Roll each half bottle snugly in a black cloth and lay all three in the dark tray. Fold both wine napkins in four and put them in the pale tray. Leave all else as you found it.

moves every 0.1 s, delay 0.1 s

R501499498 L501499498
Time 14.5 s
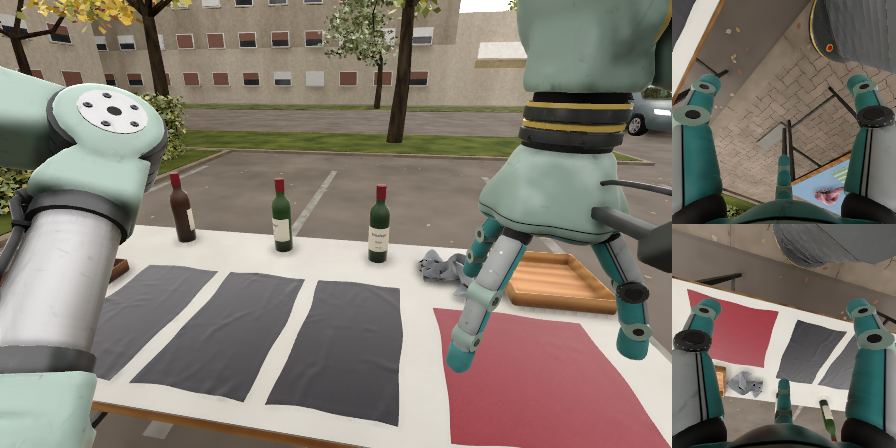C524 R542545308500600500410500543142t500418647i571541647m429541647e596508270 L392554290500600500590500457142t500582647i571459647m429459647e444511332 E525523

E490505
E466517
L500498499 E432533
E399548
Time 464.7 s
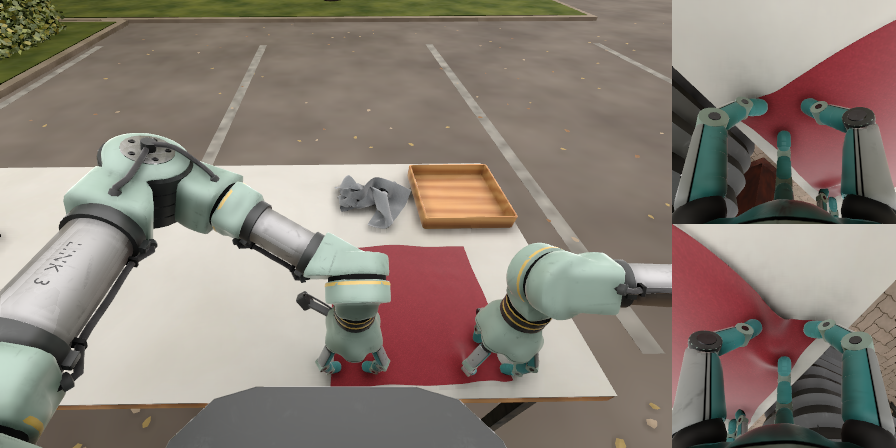C545 R567639308500600500499500400054t500463647i529518646m471518647e631562285 L508640309500600500500500600046t500532646i526485646m474485646e444556327 E500545

Rt500506499i495496499m505496499 Lt500503502i504498502m496498502
Rt500513496i484490494m516490494 Lt500497500i498502500m504502500
R499501499t500519493i474485489m525484489 Lt500493498i492505498m509505498
R499501500t500514495i481489492m519489492 Lt500491497i490506497m511506496
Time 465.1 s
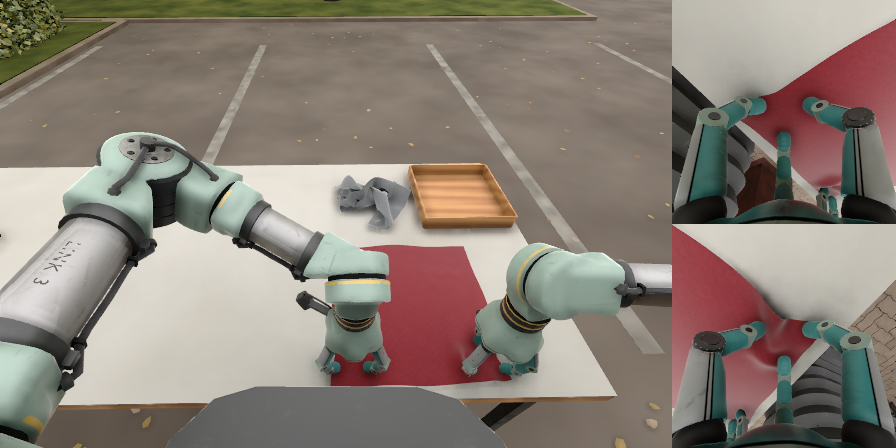C545 R567640308500600500500500400034t500473645i521512644m479512644e631563285 L508639309500600500500500600046t500532647i527485646m474485647e444556327 E500545

R499501500t500491503i511506505m489506505 L499502499t500494498i494503498m506504498
R499501499 L499501499t500498500i499501500m501501500
R499498498i517510507 L499498498t500500501i500500501m499500501
Rt500491503i510506503m489506503 Lm500500501
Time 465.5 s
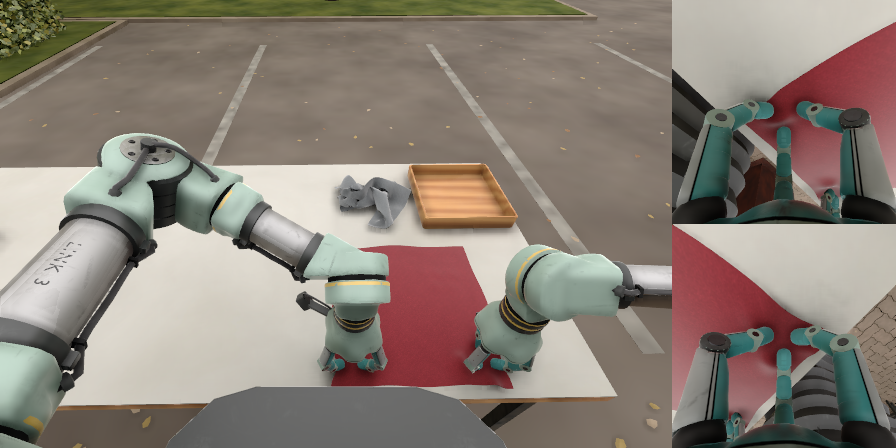C545 R567640308500600500500500400031t500474644i520511644m480511645e631563285 L508640309500600500500500600030t500525645i520489644m481489644e445557327 E500545

Rt500493502i509506502m491505502 Lt500499500
Rt500494502i508505502m492505502 Lt500498500i499501500m502501500
Ri508505502m493505502
Rt500496502i506503502m495503502 Lm500500501
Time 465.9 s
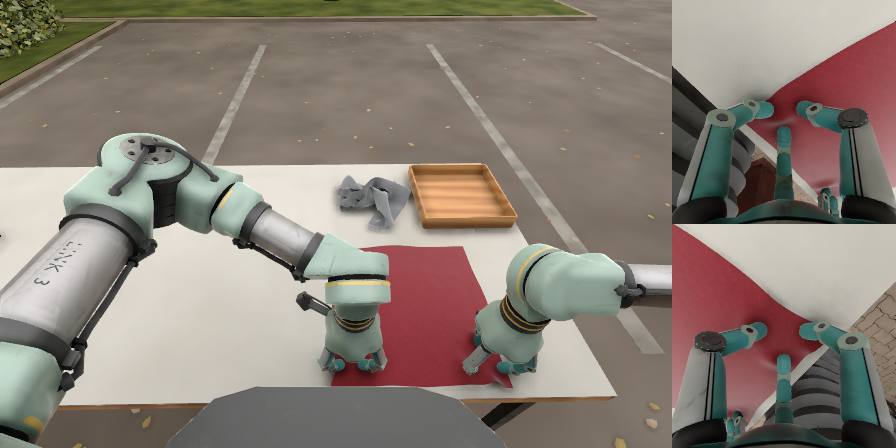C545 R567640308500600500500500400045t500469646i526515646m474515646e631562285 L508640309500600500500500600029t500524645i519489645m481489645e445557327 E500545

Rt500502500i499499500m502499500 Lt500501501i501499501m499499501
Rt500507498i492495498m508495498 Lt500503501i504497501m496497501
R500502499t500511496i487492495m513492495 Lt500506501i506496501m493496501
Rt500508498i490494497m510494497 L499500500i506496501m493496501
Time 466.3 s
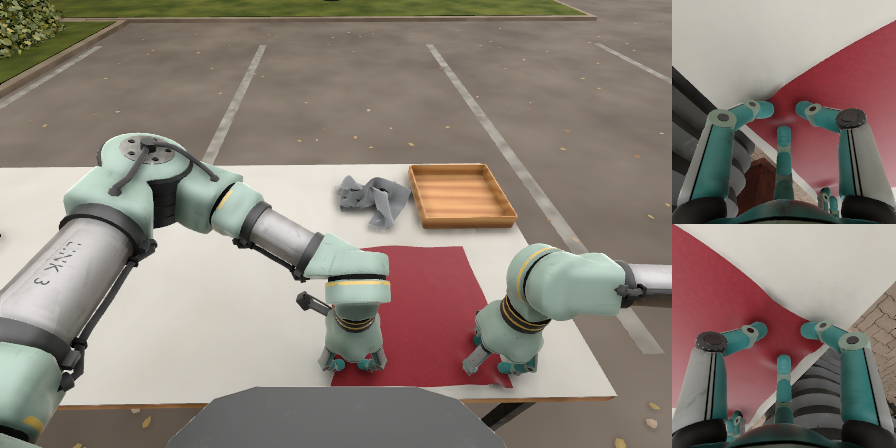C545 R567640308500600500500500400037t500472646i523513645m477513645e631563285 L508640309500600500500500600032t500525646i521488645m480488646e445557327 E500545

R499501499t500503499i496498499m504498499 Lt500505501i506497501m494497501
Rt500500502i501501502m499501502 Lt500504501i505497501m495497501
R499501498t500498502i503502502m497502502 L499501499t500504501m495497501
R499502498i503502502m497502502 L499502499t500504501i504498502m495498501
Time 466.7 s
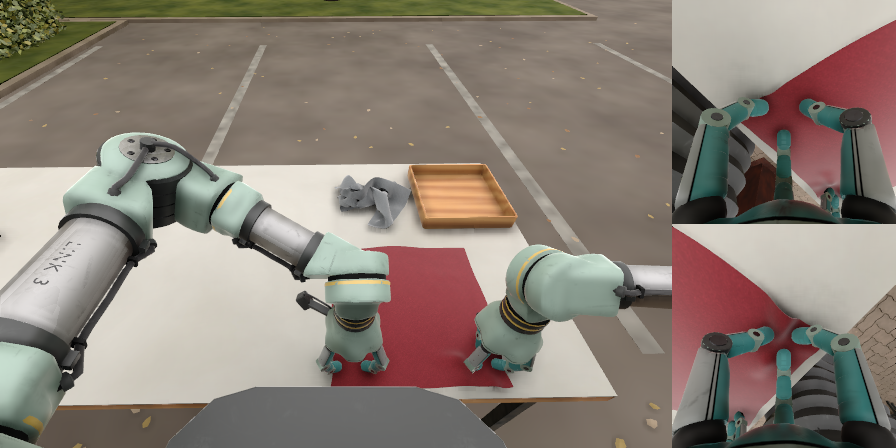C545 R567640308500600500500500400024t500479644i517510644m483509644e631563285 L508640309500600500500500600042t500529646i525485646m475485646e444556327 E500545

Lm496498501
R499502498 Lt500502501
Rt500497502i503502502m497502502 L499503499t500498500i498501500m502501500
Rt500495502i505503502m495503502 Lt500493498i492505497m509505497
Rt500494502i507504502m493504502 Lt500488496i486508494m515509494
